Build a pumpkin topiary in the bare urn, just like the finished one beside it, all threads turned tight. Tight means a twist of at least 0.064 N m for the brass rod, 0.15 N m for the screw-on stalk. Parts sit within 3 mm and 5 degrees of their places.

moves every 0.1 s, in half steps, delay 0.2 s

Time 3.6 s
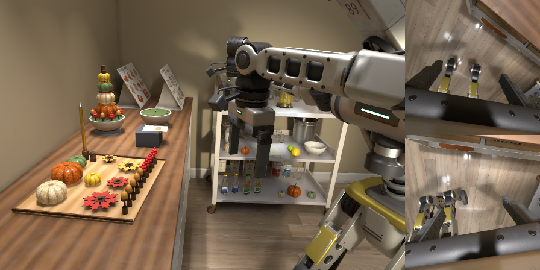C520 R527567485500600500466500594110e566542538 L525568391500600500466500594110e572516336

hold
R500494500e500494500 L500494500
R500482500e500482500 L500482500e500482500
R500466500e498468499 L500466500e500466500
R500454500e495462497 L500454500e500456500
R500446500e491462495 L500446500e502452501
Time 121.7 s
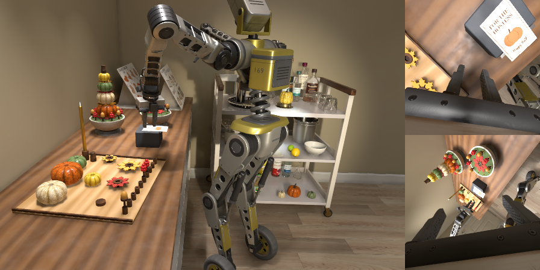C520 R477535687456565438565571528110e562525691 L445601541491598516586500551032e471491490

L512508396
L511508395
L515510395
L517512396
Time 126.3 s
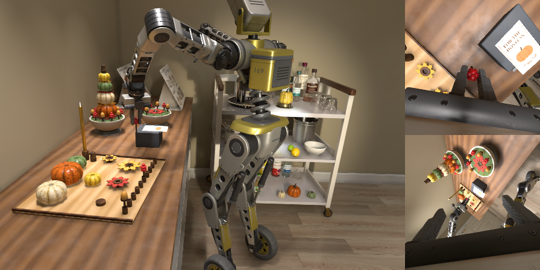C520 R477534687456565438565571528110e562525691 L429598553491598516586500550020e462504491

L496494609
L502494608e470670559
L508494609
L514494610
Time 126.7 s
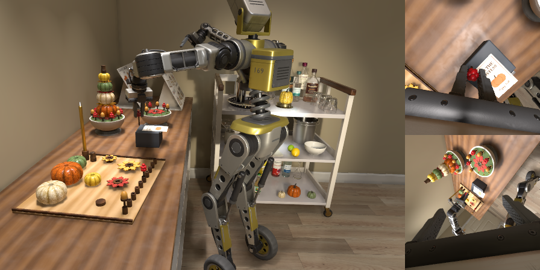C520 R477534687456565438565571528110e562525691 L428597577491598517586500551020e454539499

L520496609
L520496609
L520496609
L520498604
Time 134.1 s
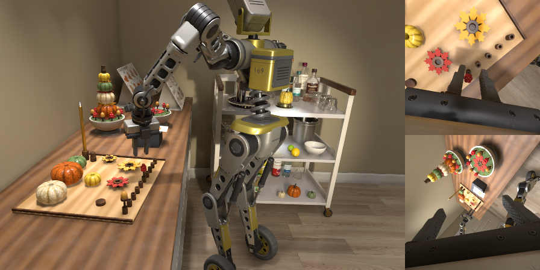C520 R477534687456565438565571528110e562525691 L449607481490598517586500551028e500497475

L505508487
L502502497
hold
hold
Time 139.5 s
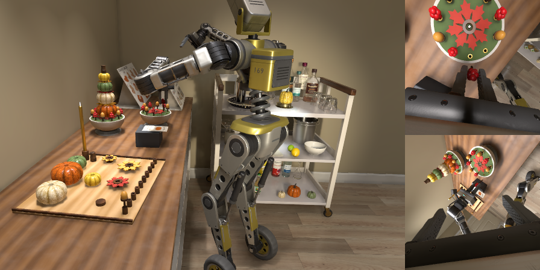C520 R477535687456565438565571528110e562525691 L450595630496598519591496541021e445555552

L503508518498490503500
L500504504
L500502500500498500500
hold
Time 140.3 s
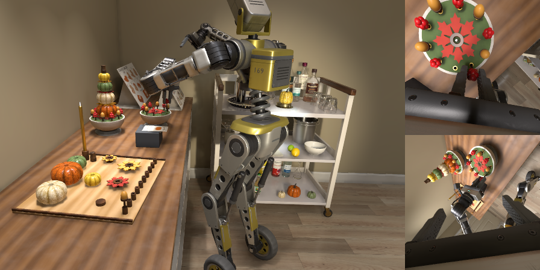C520 R477534687456565438565571528110e562525691 L452597638491598516586500551021e447556559

L500538500
L500534500
L500526500
L501516498
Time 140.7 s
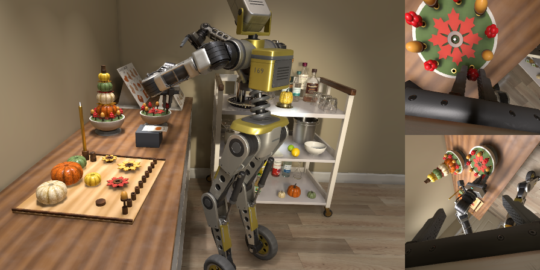C520 R477534687456565438565571528110e562525691 L452605638490598516586501551021e449559559

hold
L500500500
hold
L500498500500500500511
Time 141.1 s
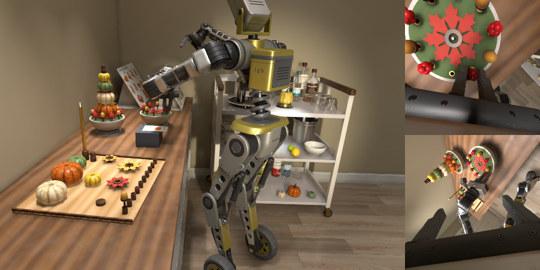C520 R477534687456565438565571528110e562525691 L452608638490598516586501551021e449560558

hold
hold
hold
hold
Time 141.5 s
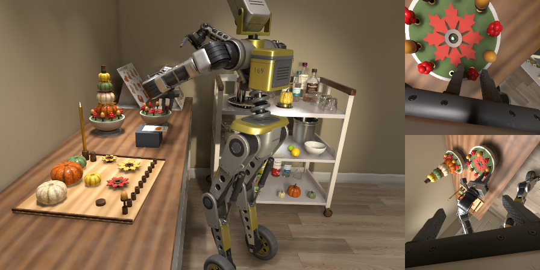C520 R477534687456565438565571528110e562525691 L452607638490598516586501551032e449560558

hold
hold
hold
hold
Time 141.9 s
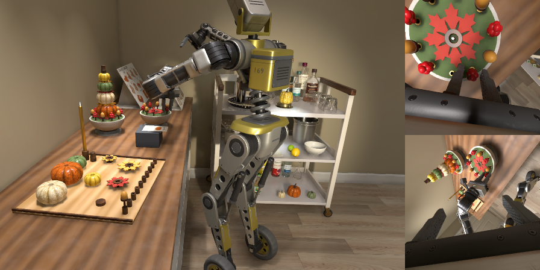C520 R477534687456565438565571528110e562525691 L452607638490598516586501551032e449560558

hold
L500484500
L498466499
L496444491502498501500
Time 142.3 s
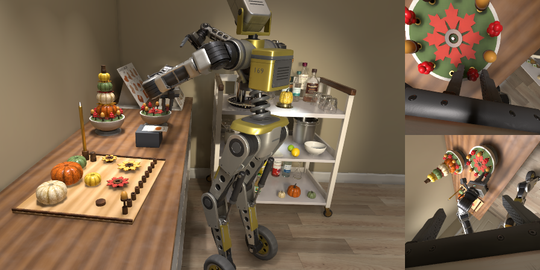C520 R477535687456565438565571528110e562525691 L452606638490598516586501551032e449559558

L492434474500494500500
L477454440500490500500
L467482409500490500500
L464498395498490499500e486480392
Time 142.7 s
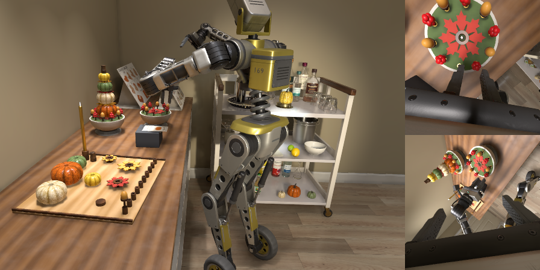C520 R477535687455565438565571528110e562525691 L450594632489598516584501555032e446555553

L462500394500492500500
L463502397500494500500
L463504397498494499500
L461504396498494499500
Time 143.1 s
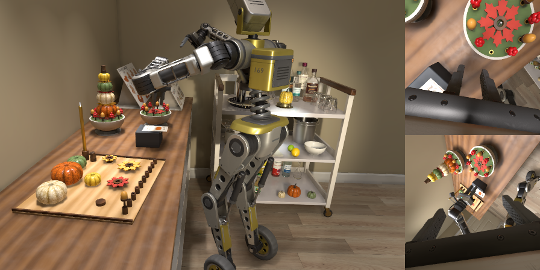C520 R477534687456565438565571528110e562525691 L441594608488598515580501560032e444550529

L462506394500494500500
L464506395500496500500
L463504397500496500500
L461506396500494500500
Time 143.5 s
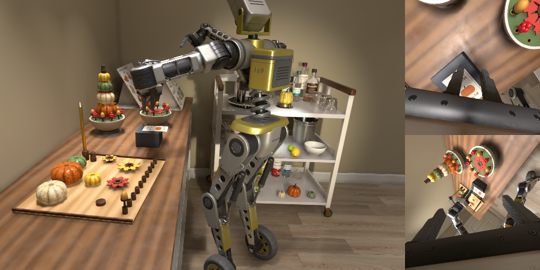C520 R477534687456565438565571528110e562525691 L433595585487598515578501563032e450539506

L461506396500492500500
L464506395498492499500
L467504395498492499500
L469506394500494500500
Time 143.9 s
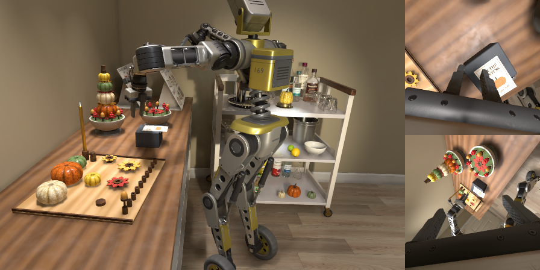C520 R477534687456565438565571528110e562525691 L425596562487598514574500567032e459520491

L470506392500494500500e543442474
L473506392500492500500e540456479
L478506392500492500500
L483508390500492500500
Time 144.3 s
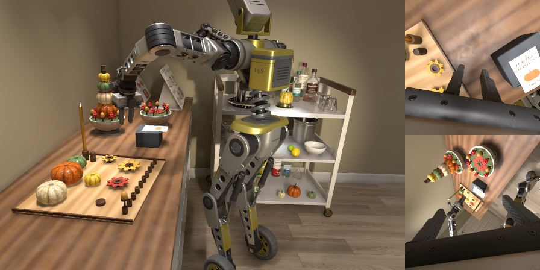C520 R477535687456565438565571528110e562525691 L418598539486598514571500571032e468507486

L486508390500492500500
L490508390500492500500
L495508390498492499500
L501508392498492499500
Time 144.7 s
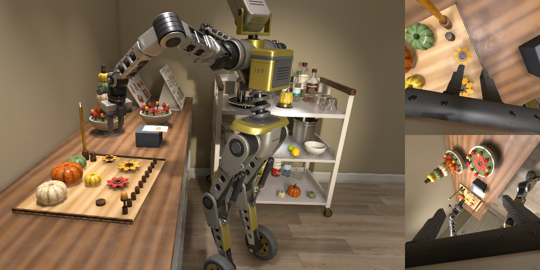C520 R477534687456565438565571528110e562525691 L415599514485598513566500575032e475501483

L506508390500492500500
L515508391500492500500
L521508392500490500500
L529508394498490499500
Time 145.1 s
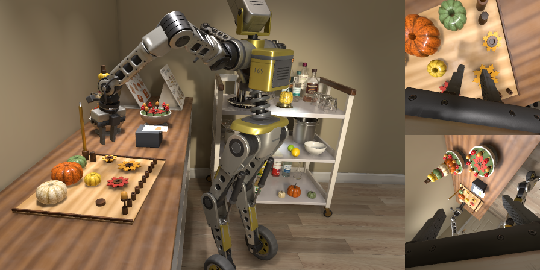C520 R477534687456565438565571528110e562525691 L416601490485598512561500579032e481502479

L537508397498492499500
L547508400499492502500
L552510403499494502500
L554510404500496500500
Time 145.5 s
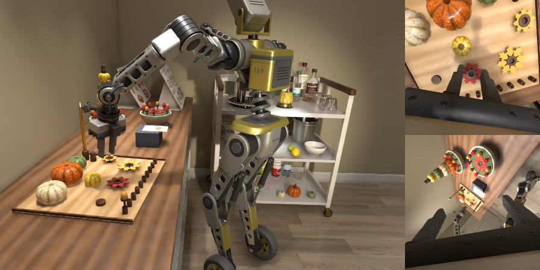C520 R477535687456565438565571528110e562525691 L424603467484598511555500583032e489505475

L553510406498496499497
L555512407498494499500
L554512409500494500500
L548512417500494500500
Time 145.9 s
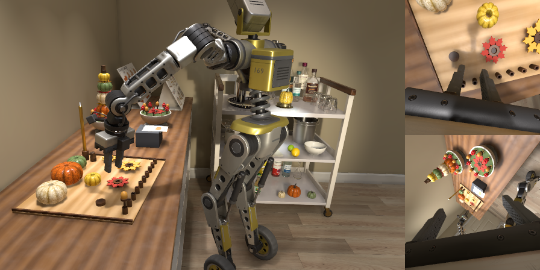C520 R477534687456565438565571528110e562525691 L436605446484598510552500585029e497511471

L540514431498494499500
L528514452498492499500
L515512470
L505506487500496500500
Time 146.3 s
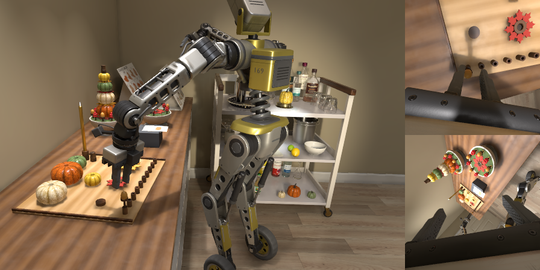C520 R477534687456565438565571528110e562525691 L445608431483598509548500588029e500520470

hold
L500500500
hold
L500502500
L501512503e505512499
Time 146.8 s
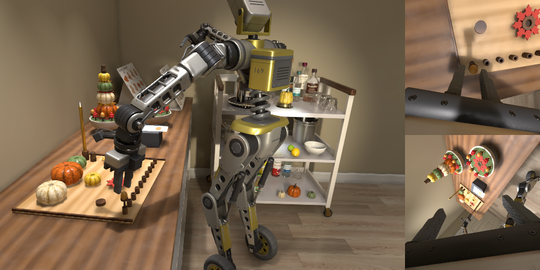C520 R477534687456565438565571528110e562525691 L446609429483598509546500589029e500521470

L501522505e506520497
L501534505e504530500
L501542503e497538501
L500536500e495534501
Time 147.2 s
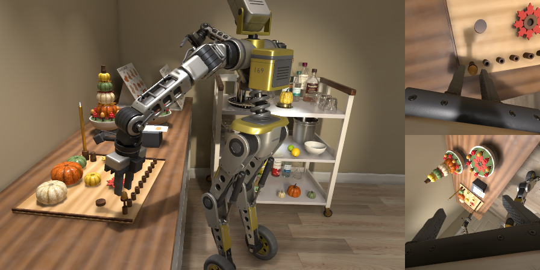C520 R477535687456565438565571528110e562525691 L446613430483598509546500589029e501526470

L500524500e499524502
L500510500e502512501
hold
L500500500
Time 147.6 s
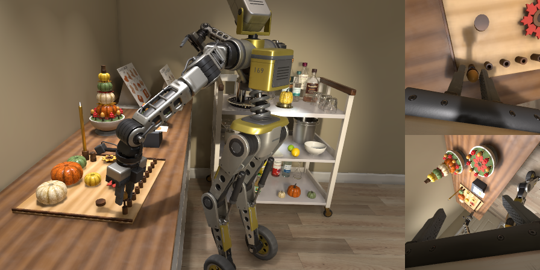C520 R477535687456565438565571528110e562525691 L446619430483598509546500589029e501531470

L500500500500500500489
hold
L500500500
hold
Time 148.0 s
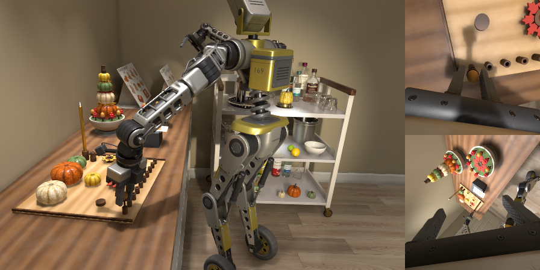C520 R477534687456565438565571528110e562525691 L446619430483598509546500589021e501531470

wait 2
L500484500
L500466500
L501440503
L498424511501502498500
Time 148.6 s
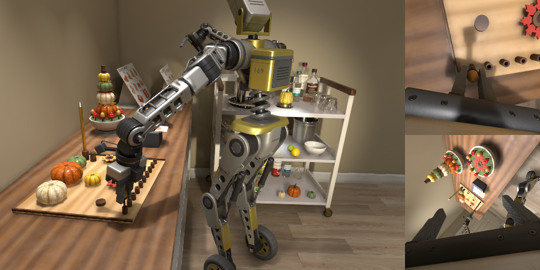C520 R477534687456565438565571528110e562525691 L446616430483598509546500589021e502528470

L492438546504502493500
L484464586506502490500
L479480603506502490500e493442508
L480488606507500492500e488450509
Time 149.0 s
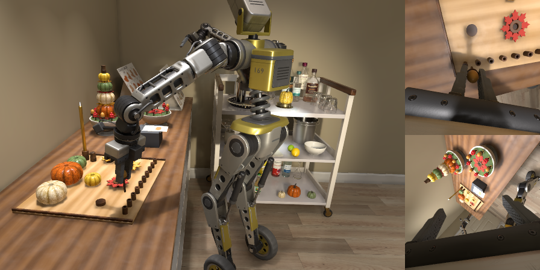C520 R477534687456565438565571528110e562525691 L445603440487599511547496588021e505515470

L479492608506500494500
L478494605504502493500
L480494606505502491500
L484494607508502491500
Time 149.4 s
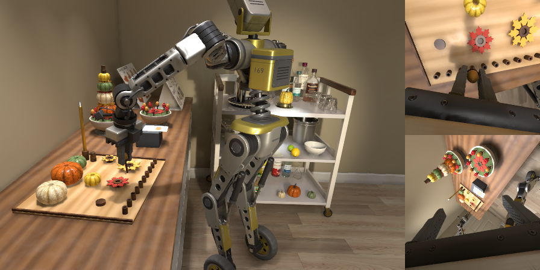C520 R477534687456565438565571528110e562525691 L440601463493599514547491588021e501506472

L488494607508502491500
L490496608506502490500
L492496609
L495496608
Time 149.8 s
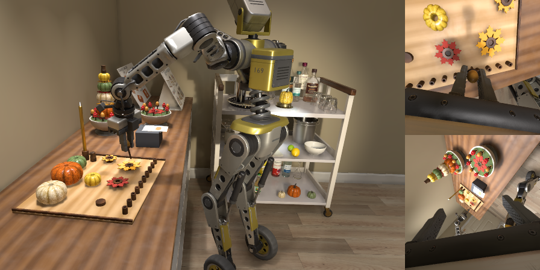C520 R477534687456565438565571528110e562525691 L437600487501598519547483586021e494502474

L496494606502500501500
L497496607501502503500
L498496606500502504500
L500496607499500506500
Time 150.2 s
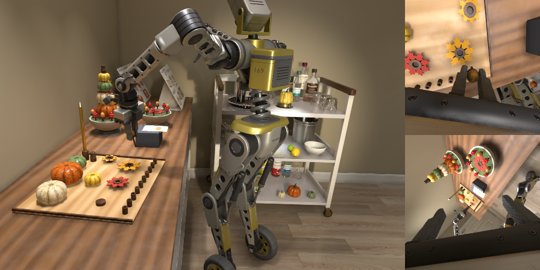C520 R477534687456565438565571528110e562525691 L436599511501598519548483586021e487499478

L503496606497500505500
L506496605498500503500
L506496605500500504500
L506498605500502504500
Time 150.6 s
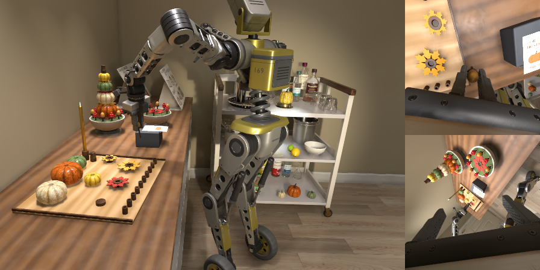C520 R477534687456565438565571528110e562525691 L437598535497599517550487586021e477501482

L507498606498500503500
L507496606498500503500
L509496607500500504500
L510498606500500504500
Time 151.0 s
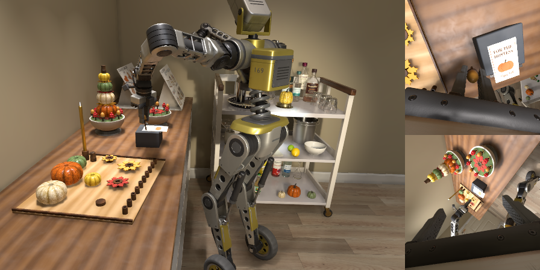C520 R477534687456565438565571528110e562525691 L439597558494599515551489585021e464514487

L510498606498500503500
L510496606498502503500
L511496608
L512498607501500503500e462572605
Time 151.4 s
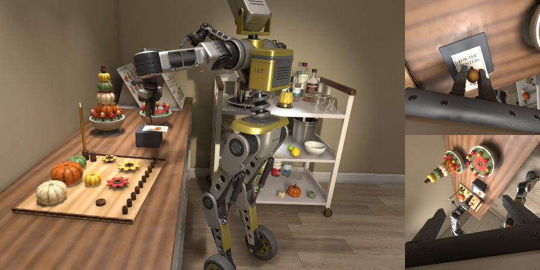C520 R477534687456565438565571528110e562525691 L441596581492599514552492585021e451535502

L512500607500500504500e468554611
L512500607498502503500
L512500607498502503500
L512500602499502506500
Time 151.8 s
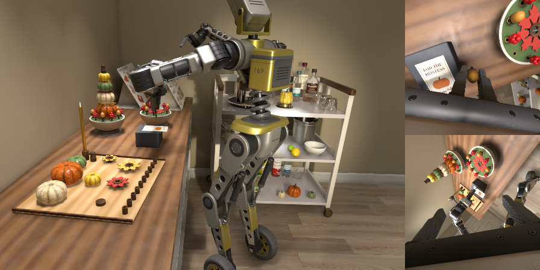C520 R477534687456565438565571528110e562525691 L443596605489599513552494585021e444548526

L509502591499502506500
L508504574497502505500
L505506551500502504500
L504506533500502504500
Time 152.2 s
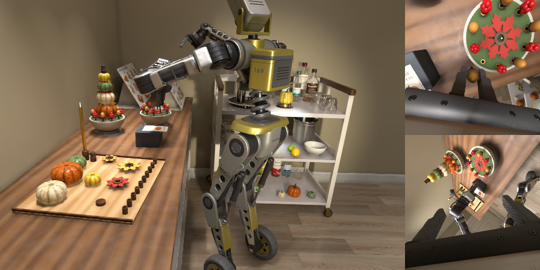C520 R477534687456565438565571528110e562525691 L445597625486598511553498585021e444553548

L501504514
L500500504
L500500500
hold
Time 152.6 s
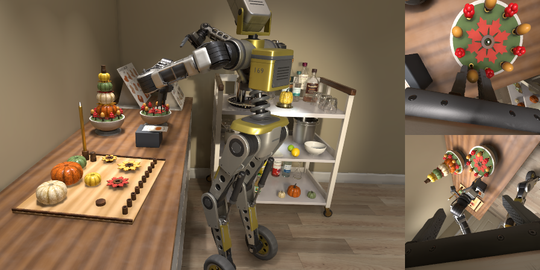C520 R477534687456565438565571528110e562525691 L446597629484598511554499584021e445554553

L500502500
L500514500499500502500
L501528498497500501500
L501536498
L500536500
L500534500
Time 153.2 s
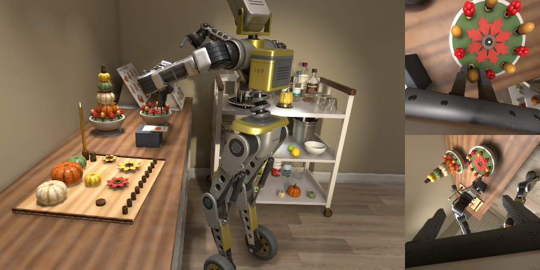C520 R477535687456565438565571528110e562525691 L446601629484598510554501584021e446556553

L500528500
L500516500
hold
hold
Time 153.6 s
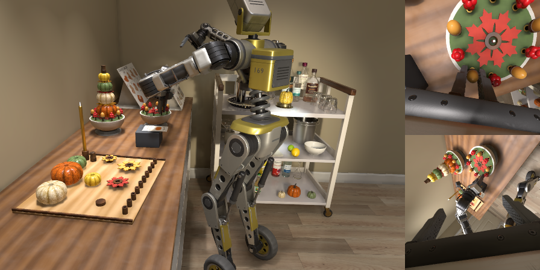C520 R477534687456565438565571528110e562525691 L446608629484598510554501584021e447558552

L500500500500500500511
hold
hold
hold
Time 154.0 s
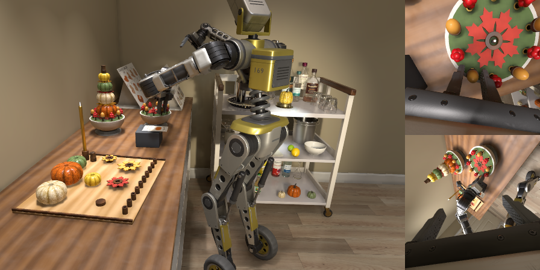C520 R477534687456565438565571528110e562525691 L446608629484598510554501584032e447558552

hold
hold
hold
L500484500
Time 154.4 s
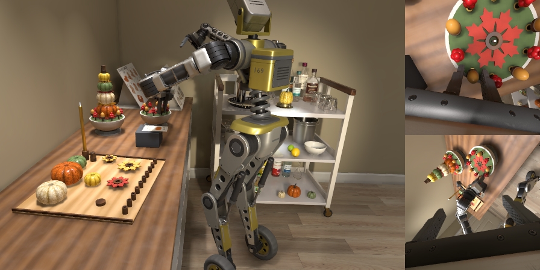C520 R477534687456565438565571528110e562525691 L446608629484598510554501584032e447558552

L500466500
L496442495500498500500e487472502
L487428486500494500500
L464438463499488497500
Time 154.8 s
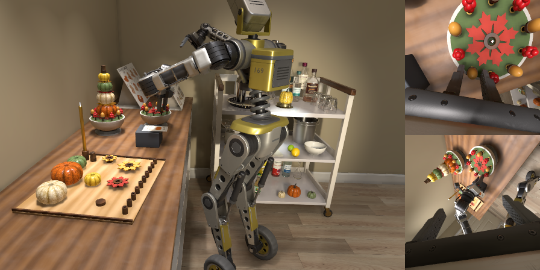C520 R477534687456565438565571528110e562525691 L445601629484598510554501584032e445555552

L441460438499484495500
L430472426499486495500
L429478424499488495500
L429480424498488496500
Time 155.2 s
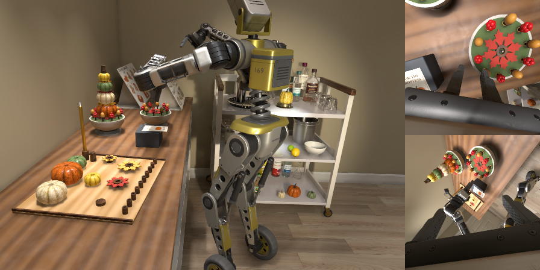C520 R477534687456565438565571528110e562525691 L434591617485599508545499589032e442549542

L427482423499490497500
L431482420499488497500
L435482418498486496500
L438482415499486495500e507468444
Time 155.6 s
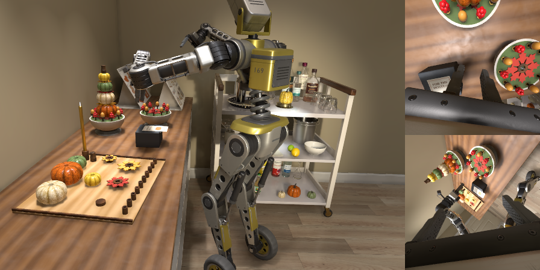C520 R477534687456565438565571528110e562525691 L419586600488599506537499593032e442544527

L442482413499484495500
L449480410498484496500
L455482407498484496500
L460482402499484495500
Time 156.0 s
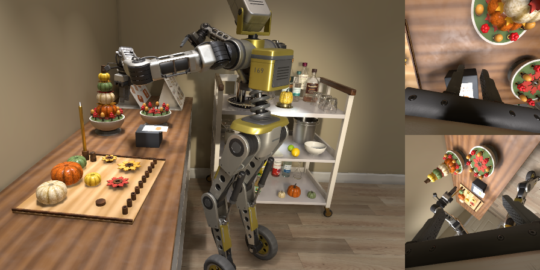C520 R477534687456565438565571528110e562525691 L406582581491600504526499597032e444537516

L464482400499486495503
L469482398499486497500
L474482399499486497500
L479482397498488496500
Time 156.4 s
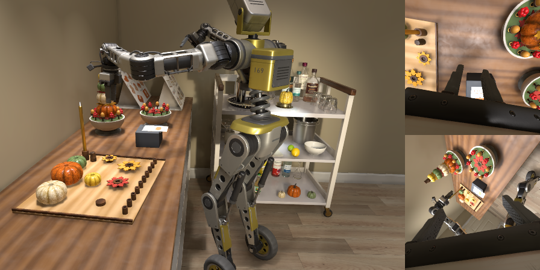C520 R477535687456565438565571528110e562525691 L398578559494600502515498599035e449531504

L482482397498490496500
L482484397499490497500
L482486399499488497500
L485490410498488496500
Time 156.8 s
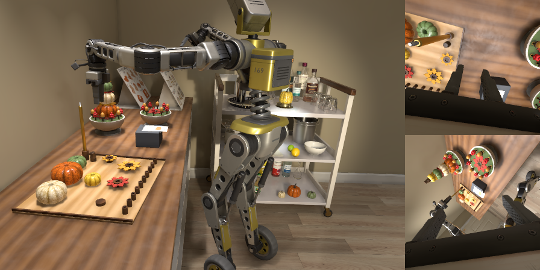C520 R477534687456565438565571528110e562525691 L393574536496600501506499600035e455525495

L487496427499488495500
L492500451498488496500
L497504473499490497500
L500504488
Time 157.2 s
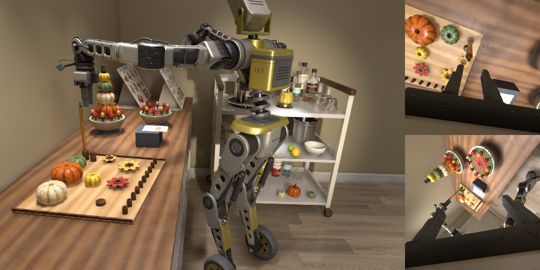C520 R477534687456565438565571528110e562525691 L390573520499600500497500600035e457522493

L499502497
hold
hold
L490510501
L480522502
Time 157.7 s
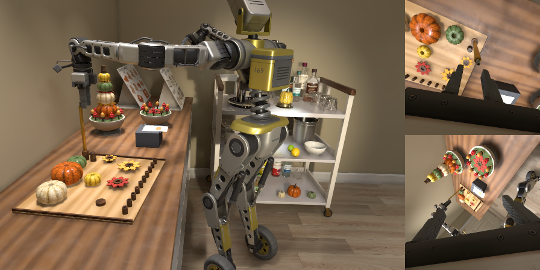C520 R477534687456565438565571528110e562525691 L390573518500600500495500600035e458522493

L472536504
L470544503
L481540501
L494530499
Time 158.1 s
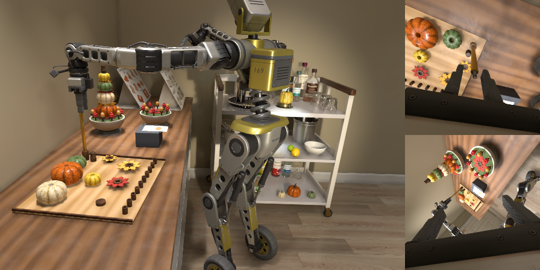C520 R477534687456565438565571528110e562525691 L385581519500600501495499600035e454527497

L500516500
hold
hold
L500500500500500500473
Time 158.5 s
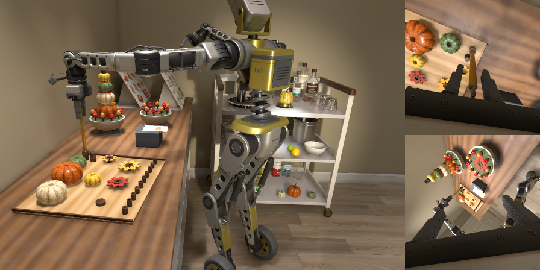C520 R477534687456565438565571528110e562525691 L384585519500600500495500600035e453528498

hold
hold
hold
hold
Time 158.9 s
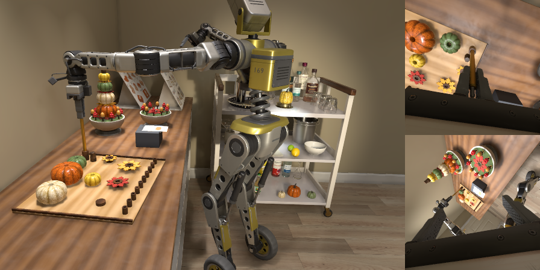C520 R477534687456565438565571528110e562525691 L384585519500600500495500600012e453528498

L500500500500500500495
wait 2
L500482500
L499462502
L501438505
L502422517500502500500
L505428551500504500500
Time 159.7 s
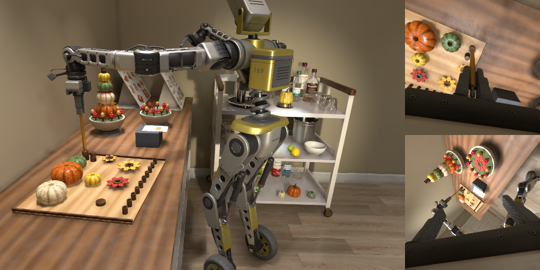C520 R477534687456565438565571528110e562525691 L384577519500600500495500600012e453527498

L509446584500506500500
L510460601e474506540
L511464604500504500500
L511466604
